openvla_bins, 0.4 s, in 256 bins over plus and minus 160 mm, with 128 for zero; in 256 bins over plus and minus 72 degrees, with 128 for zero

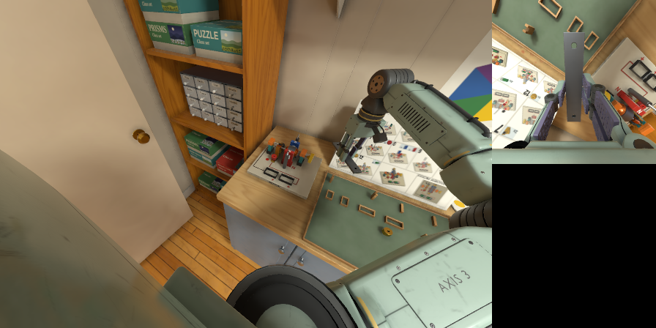R 369 -36 600, 0 69 72, -100 6 -6, 27. Base. Camera 562, 0 -69 -72

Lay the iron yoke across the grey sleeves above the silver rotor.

55 93 161 128 152 153 34 128 128 128
